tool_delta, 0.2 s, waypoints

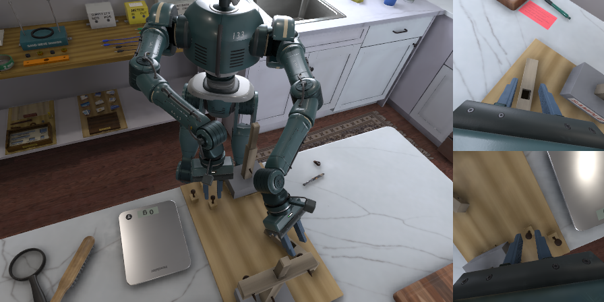R 8 742 491, 5 98 -19, -99 2 -13, 26. L 239 760 351, 46 78 -43, -69 0 -73, 44. Base. Camera 817, 5 75 67, 100 -6 0

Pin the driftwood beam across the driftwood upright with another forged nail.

R498500508 L491500512501501500500 B500500500
